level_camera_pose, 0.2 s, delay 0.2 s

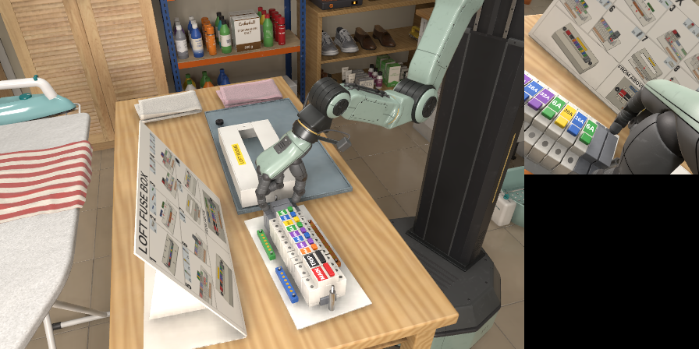R 9 658 799, -1 100 1, -95 0 -32, 35, tips 19 19 148, 20 94 150, 8 53 81, -13 49 72. Base. Camera 735, -3 59 81, 100 5 0
R502664450499600501405500468035t500500500i500500500m500500500r500500500 B500500500

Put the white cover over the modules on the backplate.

R499663456500600501405500468034i500499500m500500508r500499507
